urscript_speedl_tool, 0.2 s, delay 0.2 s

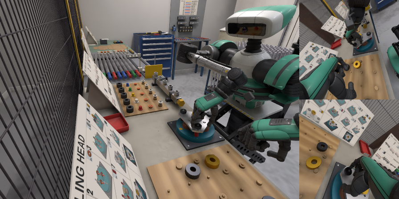R 220 397 517, -1 100 1, -99 -1 -12, 32, tips 15 17 124, 14 85 125, 6 43 75, -10 40 66, -22 39 59. L 304 337 316, 0 100 0, 75 0 -66, 23, tips 16 -20 106, 17 -73 107, 6 -44 74, -10 -40 67, -22 -39 60. Base. Camera 480, 1 48 88, 100 -1 0

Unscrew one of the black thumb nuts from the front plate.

speedl(in_tool([0.030, -0.029, 0.002, 0.00, 0.00, 0.00]), a=5) # right
rq_move(210) # right
set_thumb([0.000, 0.000, 0.000]) # right
set_index([0.002, -0.016, 0.000]) # right
set_middle([0.000, 0.000, 0.000]) # right
set_ring([0.000, 0.000, 0.000]) # right
set_little([0.000, 0.000, 0.000]) # right
speedl(in_tool([0.000, 0.000, 0.000, 0.00, 0.00, 0.00]), a=5) # left
rq_move(192) # left
set_thumb([0.000, 0.000, 0.000]) # left
set_index([0.000, 0.000, 0.000]) # left
set_middle([0.000, 0.000, 0.000]) # left
set_ring([0.000, 0.000, 0.000]) # left
set_little([0.000, 0.000, 0.000]) # left
set_base([0.000, 0.000, 0.00])
